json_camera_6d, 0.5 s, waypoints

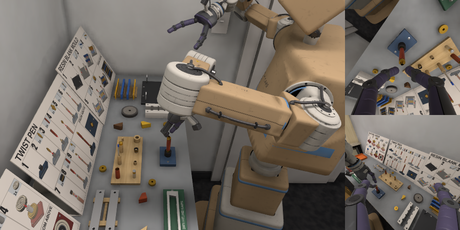R 40 -281 1005, -74 65 -18, -62 -55 56, 126, tips 0 -74 146, 0 74 147. L -10 60 972, -30 60 74, -66 42 -61, 11, tips 0 13 146, 0 -14 146. Base. Camera 784, 7 -78 -62
{"right": {"position": [0.040, -0.281, 1.005], "rotation": [-0.267, -0.521, -0.811, -0.622, -0.550, 0.558], "gripper": 0.126, "thumb": [0.000, -0.074, 0.146], "index": [0.000, 0.074, 0.147]}, "left": {"position": [-0.010, 0.060, 0.972], "rotation": [0.684, 0.677, -0.272, -0.665, 0.424, -0.615], "gripper": 0.011, "thumb": [0.000, 0.013, 0.146], "index": [0.000, -0.014, 0.146]}, "base": [0.000, 0.000, 0.000]}

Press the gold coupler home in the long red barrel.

{"right": {"position": [0.040, -0.281, 1.004], "rotation": [-0.268, -0.520, -0.811, -0.622, -0.550, 0.558], "gripper": 0.126, "thumb": [0.000, -0.074, 0.146], "index": [0.000, 0.074, 0.147]}, "left": {"position": [-0.011, 0.059, 0.971], "rotation": [0.684, 0.677, -0.273, -0.665, 0.424, -0.615], "gripper": 0.000, "thumb": [0.000, 0.005, 0.146], "index": [0.000, -0.005, 0.146]}, "base": [0.000, 0.000, 0.000]}
